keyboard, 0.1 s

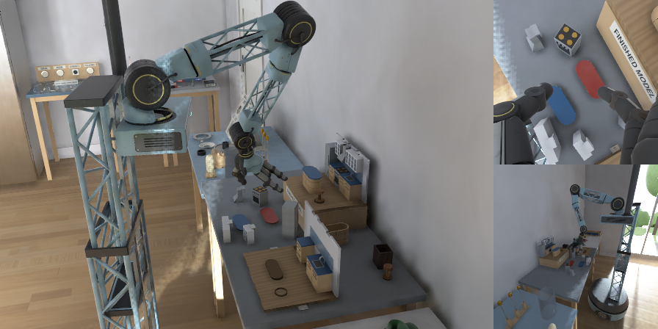R 1 868 1811, 15 90 41, 94 0 -34, 71, tips 0 -49 176, 30 125 157, 0 46 178, -30 123 159. Base. Camera 1046, -1 40 92, 100 3 0

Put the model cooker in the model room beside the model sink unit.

> d1 f5 w25 i2 e6 l1
